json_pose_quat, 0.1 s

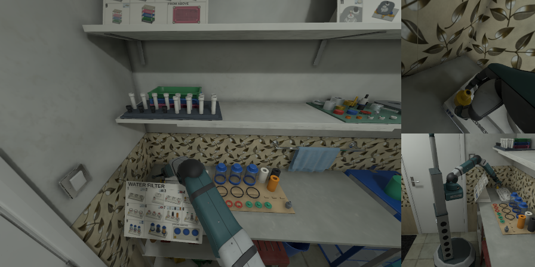R 739 234 70, 1 26 -97, 100 -4 0, 24, tips 15 19 124, 16 74 125, 6 44 74. Base. Camera 27 149 847, 83 -23 -50, -27 -96 0
{"arm": {"position": [0.739, 0.234, 0.070], "rotation": [0.089, -0.713, -0.689, -0.094], "gripper": 0.024, "thumb": [0.015, 0.019, 0.124], "index": [0.016, 0.074, 0.125], "middle": [0.006, 0.044, 0.074]}, "base": [0.000, 0.000, 0.000]}

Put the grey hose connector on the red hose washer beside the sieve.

{"arm": {"position": [0.736, 0.230, 0.093], "rotation": [0.089, -0.714, -0.687, -0.095]}}
